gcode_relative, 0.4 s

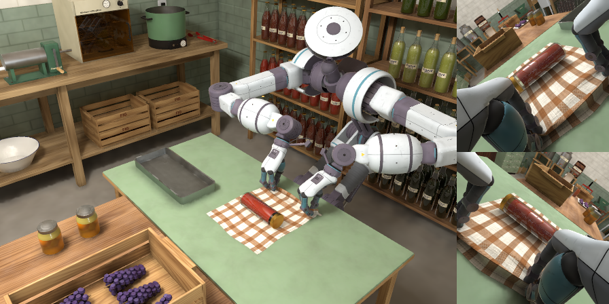R 622 201 819, 0 -1 -100, 97 24 0, 0, tips 21 43 152, 31 58 153, 5 57 153. L 602 399 819, 1 0 -100, -100 4 -1, 0, tips 22 -38 152, 31 -56 153, 7 -54 151. Base. Camera 1519 1295 1797, -46 -73 -50, -85 53 0

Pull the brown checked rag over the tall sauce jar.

T1 G91 G1 X22.0 Y2.6 Z34.7 A-0.2 B1.0 C0.0 S0.0
T2 G91 G1 X21.2 Y2.3 Z34.4 A0.0 B0.7 C0.0 S0.0
T2 M100 (thumb) 0.1 -1.0 0.1
